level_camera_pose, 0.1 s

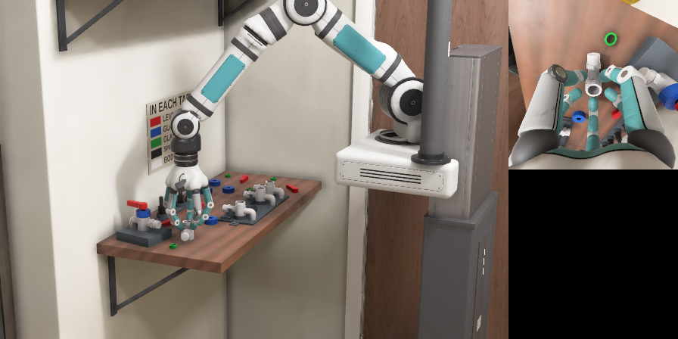R -168 618 1851, 1 100 1, -52 0 85, 41, tips 0 -28 147, 27 -8 147, 17 23 147, -17 23 146, -26 -9 146. Base. Camera 666, 0 25 97, 100 0 0
R458654713501600501448500585041t500500500i500500500m500500500r500500500l500500500 B500500500

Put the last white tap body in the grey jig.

R458655713501600501448500585039t500502500i498500500m498498500l501500500
